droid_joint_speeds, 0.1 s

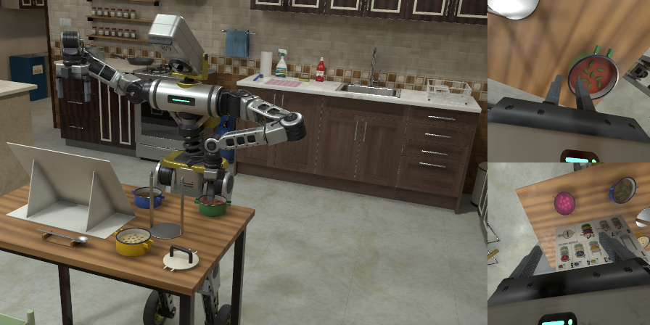R joints -1 110 33 113 -57 109 -145, 300 -356 403, 0 0 -100, 0 100 0, 110. L joints 85 61 -112 139 -112 74 5, 269 204 85, 0 -1 -100, -97 -24 0, 26. Torso joints 464. Base. Camera 1790 800 786, -90 -28 -32, -32 95 6

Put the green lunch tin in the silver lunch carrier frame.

[0.00, 0.00, 0.00, 0.00, 0.00, 0.00, 0.00, 0.00, -0.28, -0.11, -0.12, -0.16, -0.34, -0.16, 0.07, 0.76, 0.001, 0.000, 0.000, 0.00]
